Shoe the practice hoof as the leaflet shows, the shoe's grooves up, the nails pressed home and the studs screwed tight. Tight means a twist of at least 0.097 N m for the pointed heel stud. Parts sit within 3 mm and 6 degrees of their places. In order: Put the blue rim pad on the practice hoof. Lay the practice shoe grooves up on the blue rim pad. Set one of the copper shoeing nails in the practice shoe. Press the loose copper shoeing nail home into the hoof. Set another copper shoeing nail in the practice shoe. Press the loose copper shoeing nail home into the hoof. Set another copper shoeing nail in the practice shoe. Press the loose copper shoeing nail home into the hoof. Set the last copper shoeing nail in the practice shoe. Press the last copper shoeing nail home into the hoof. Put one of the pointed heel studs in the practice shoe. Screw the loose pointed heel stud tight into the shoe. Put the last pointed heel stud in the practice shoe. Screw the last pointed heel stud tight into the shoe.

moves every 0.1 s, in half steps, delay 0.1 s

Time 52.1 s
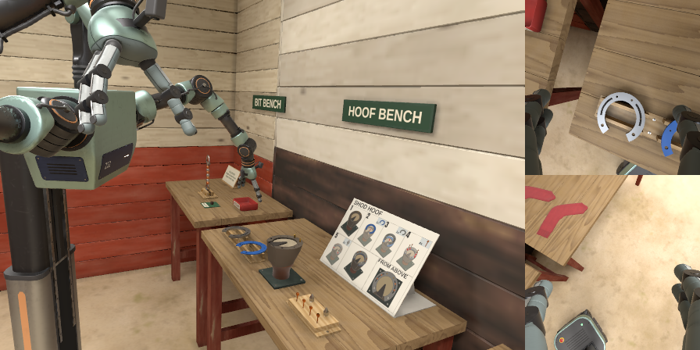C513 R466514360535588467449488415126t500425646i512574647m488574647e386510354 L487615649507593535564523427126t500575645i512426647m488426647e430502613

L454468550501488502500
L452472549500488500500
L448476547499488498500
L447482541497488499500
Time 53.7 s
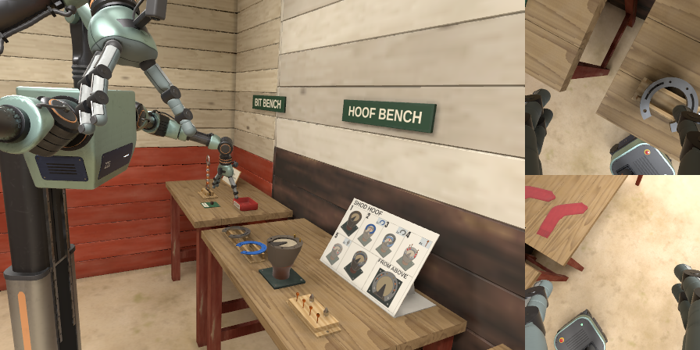C513 R466514360534588467449488415126t500425646i512574647m488574647e386510354 L458623663500597523575515436126t500575645i512426647m488426647e383547629

L521550443490510503500
L529546436489512501500
L537542430491512500500
L540534428492512502500
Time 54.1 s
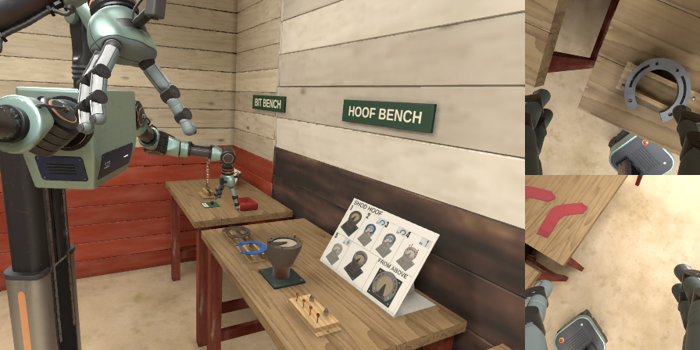C513 R465514360535588467449488415126t500425646i512574647m488574647e386510354 L462633653499599516571512430126t500575645i512426647m488426647e386562623

L545528423492512502500
L547522419491512500500
L547516419491514500500
L548508421491514500500
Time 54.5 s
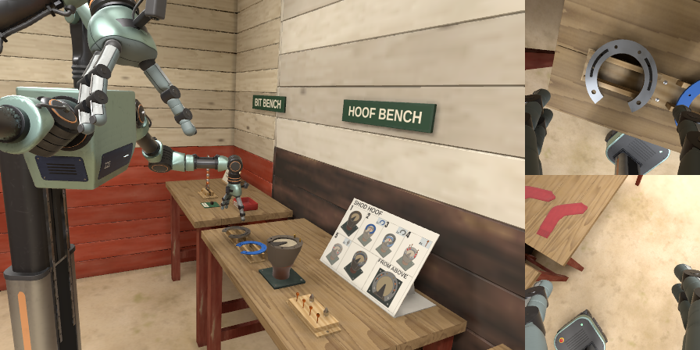C513 R466514360534588467449488415126t500425646i512574647m488574647e386510354 L472639635499600510564508423126t500575645i512426647m488426647e396579611

L547504424491512500500
L545498428494512501500
L541494430496512500500
L540490435496512500500
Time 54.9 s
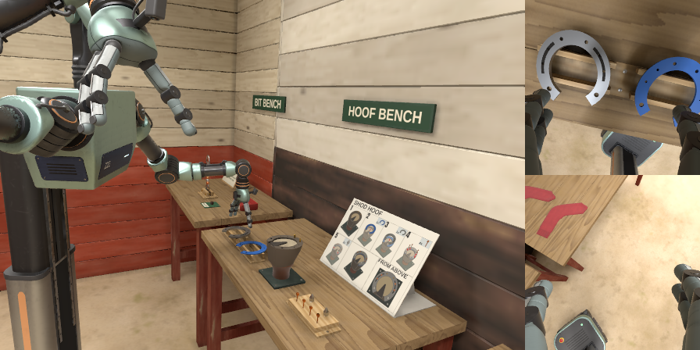C513 R466514360534588467449488415126t500425646i512574647m488574647e386510354 L481640621499600505557504418126t500575645i512426647m488426647e404584603

L535490440495510498500
L532488446496508500500
L527488453497508499500
L521488463497508499500
